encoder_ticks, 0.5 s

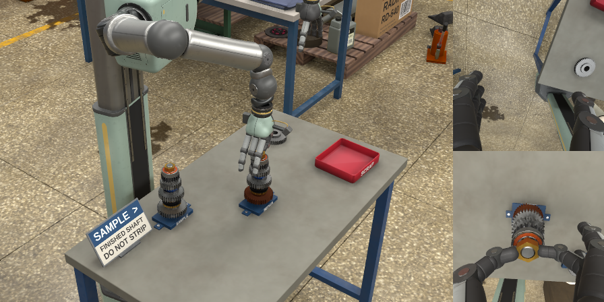R joints 115 37 -126 104 -66 15 -113, 526 -225 1001, -1 0 -100, -5 -100 0, 23, tips 0 -22 129, 23 78 145, 0 19 130, -23 78 145. L joints 141 64 -135 113 -85 20 -139, 452 402 1105, 0 0 -100, 0 -100 0, 126, tips 0 76 145, 23 -74 147, 0 -74 147, -23 -74 147. Torso joints 791. Base. Camera 1088 -1655 2048, -35 75 -56, 91 43 0
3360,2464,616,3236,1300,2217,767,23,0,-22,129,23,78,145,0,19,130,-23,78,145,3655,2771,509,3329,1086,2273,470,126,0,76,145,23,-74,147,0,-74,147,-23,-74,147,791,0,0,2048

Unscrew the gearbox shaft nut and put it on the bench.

3394,2442,561,3240,1349,2237,207,8,0,-7,120,23,77,145,0,-4,117,-23,77,145,3655,2770,509,3328,1087,2273,470,126,0,76,145,23,-74,147,0,-74,147,-23,-74,147,791,0,0,2048
